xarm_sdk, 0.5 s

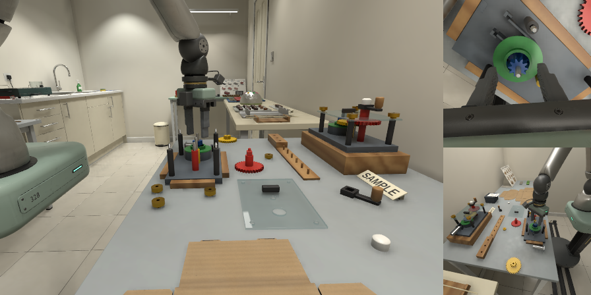R 419 238 892, 0 0 -100, 70 -72 0, 52. Base. Camera 451 -409 1029, 5 96 -28, 100 -6 -1
arm.set_servo_cartesian([418.8, 238.0, 891.6, 179.9, 0.0, 44.0])
arm.set_gripper_position(399)
base.move(0.0, 0.0, 0.0)

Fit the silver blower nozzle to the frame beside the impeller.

arm.set_servo_cartesian([402.6, 327.7, 898.2, 179.9, 0.9, 9.7])
arm.set_gripper_position(309)
